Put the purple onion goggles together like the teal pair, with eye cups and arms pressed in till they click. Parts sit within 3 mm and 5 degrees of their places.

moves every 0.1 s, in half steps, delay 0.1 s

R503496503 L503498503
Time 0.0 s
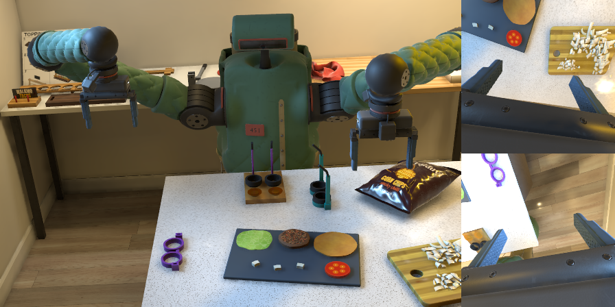C527 R416657614500600500400500503110e349633717 L577665553500600500600500497110e649629656

B500498501
B498494504
B497489507
B495484510
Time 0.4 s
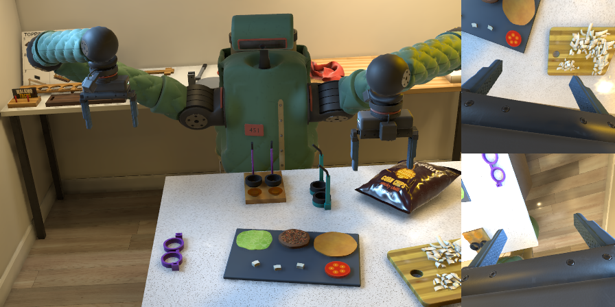C527 R415657613500600500400500502110e347634716 L577665554500600500600500498110e648629659

B494478514
B492473518
B491467522
B490463524
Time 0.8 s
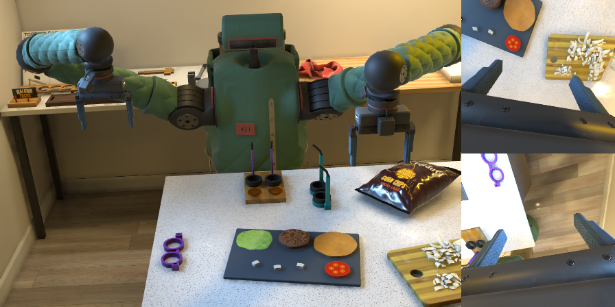C527 R412657611500600500400500496110e339634710 L577665561500600500600500503110e642629669

B489459526
B488455529
R500498503 B487451532
B486447534
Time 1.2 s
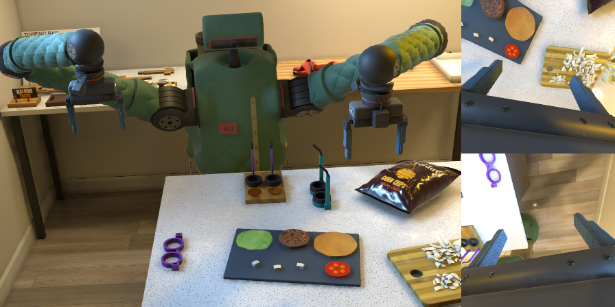C527 R407657607500600500401500488110e325633699 L575665572500600500599500512110e630629686

B485445535
B485443537
B485441538
B484438539
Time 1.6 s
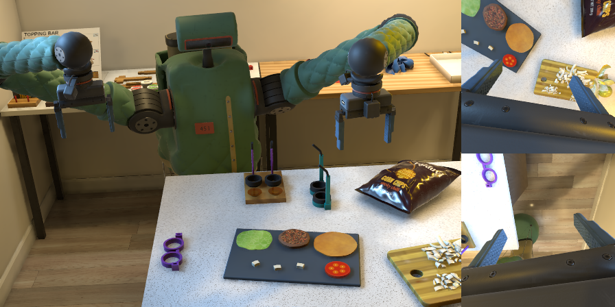C527 R400657601500600500403500475110e309633684 L571665589500600500597500525110e614629705

B484438540
B484439540
B484438540
B484438539
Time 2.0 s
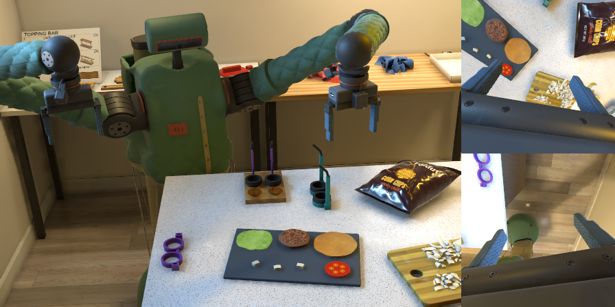C527 R395657596500600500407500464110e293633666 L567665602500600500593500535110e593629725

B484441538
B484441538
B486445536
B486446535
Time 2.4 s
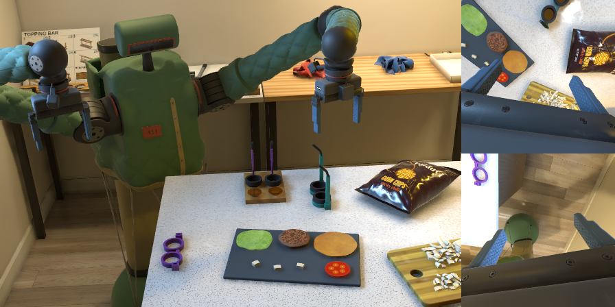C527 R390657589500600500411500454110e281633647 L560665615500600500589500546110e572629740

B487450532
B488454530
B489458527
B489460525
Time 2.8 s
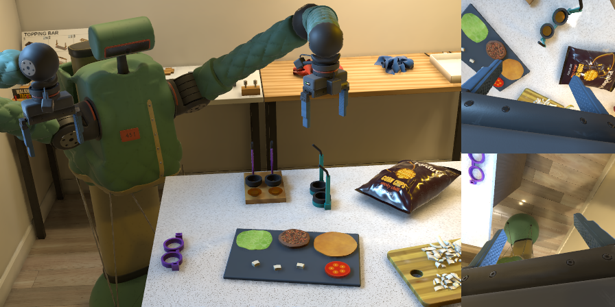C527 R386657583500600500416500446110e273633630 L553665625500600500584500554110e554629751

B491467522
B492471519
B493476515
B495481512
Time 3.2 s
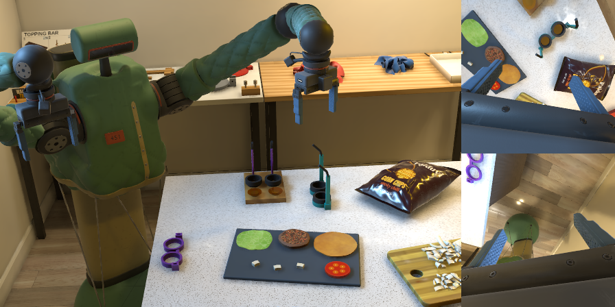C527 R384657579500600500419500441110e269633620 L549665631500600500581500559110e542629756

B496487509
B498493505
hold
hold
